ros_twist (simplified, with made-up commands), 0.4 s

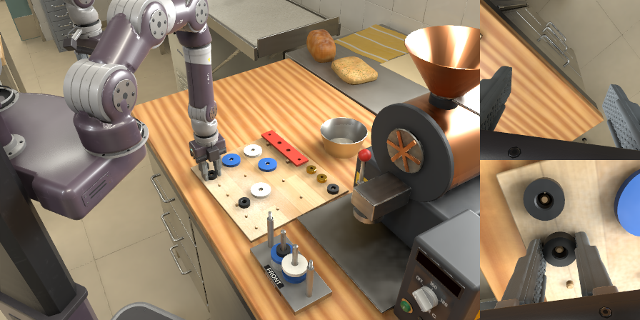R 370 -191 24, -1 0 -100, 81 -58 -1, 32. L 335 101 316, 0 0 -100, 0 100 0, 94. Base. Camera -425 -744 847, 68 38 -63, 44 -89 -7

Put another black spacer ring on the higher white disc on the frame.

right_twist: {linear: {x: 0.000, y: 0.002, z: 0.033}, angular: {x: 0.00, y: 0.00, z: 0.00}}
right_gripper: {position: 0.000}
left_twist: {linear: {x: 0.000, y: 0.000, z: 0.000}, angular: {x: 0.00, y: 0.00, z: 0.00}}
left_gripper: {position: 0.094}
cmd_vel: {linear: {x: 0.000, y: 0.000}, angular: {z: 0.000}}
